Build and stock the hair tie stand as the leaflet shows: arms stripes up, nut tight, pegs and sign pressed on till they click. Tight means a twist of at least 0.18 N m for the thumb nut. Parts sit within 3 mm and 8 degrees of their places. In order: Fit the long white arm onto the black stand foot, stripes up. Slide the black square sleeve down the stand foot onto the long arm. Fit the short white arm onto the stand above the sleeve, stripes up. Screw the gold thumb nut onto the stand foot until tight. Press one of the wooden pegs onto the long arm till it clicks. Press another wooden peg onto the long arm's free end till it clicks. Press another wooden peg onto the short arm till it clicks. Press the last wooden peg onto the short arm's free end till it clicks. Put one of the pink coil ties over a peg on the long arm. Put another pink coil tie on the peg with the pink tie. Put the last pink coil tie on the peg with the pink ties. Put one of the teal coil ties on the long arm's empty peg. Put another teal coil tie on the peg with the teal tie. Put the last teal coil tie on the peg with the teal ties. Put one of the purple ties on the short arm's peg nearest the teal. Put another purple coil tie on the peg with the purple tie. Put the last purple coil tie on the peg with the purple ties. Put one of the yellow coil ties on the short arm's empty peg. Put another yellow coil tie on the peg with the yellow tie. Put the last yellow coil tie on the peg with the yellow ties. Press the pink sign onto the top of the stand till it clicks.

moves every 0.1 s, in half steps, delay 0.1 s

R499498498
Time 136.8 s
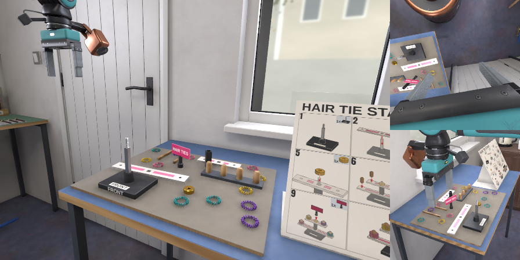C513 R397496415500600500407500536110

R514502486500498500500
R536508471500496500500
R563514448500492500500
R588520428500488500500
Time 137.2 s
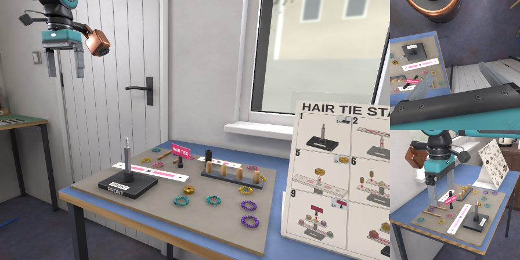C513 R400497413500600500406500535110

R606524417500486500500
R615528410500486500500
R617528408500486500500
R618530406501486498500
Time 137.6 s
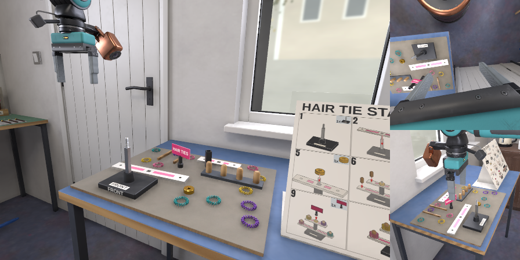C513 R416501400499600500404499528110

R619528404501484498500
R618528405499484498500
R619528405500484498500
R619528406500484498500
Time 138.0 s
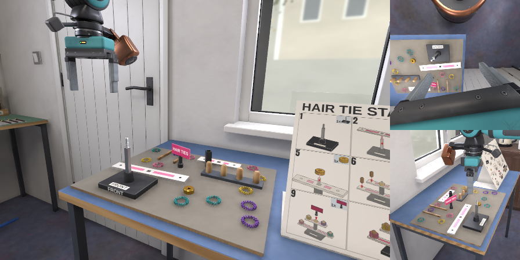C513 R435506386499600501402499520110

R618530405500486498500
R620530406500486498500
R617530407498486498500
R615528409498484498500
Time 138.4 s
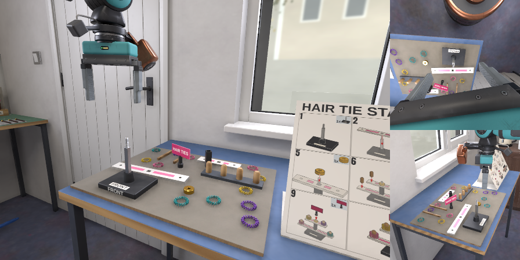C513 R454511372499600501401499512110

R603524417498486498500
R588520429500488496500
R570516443500492496500
R554512457500492498500
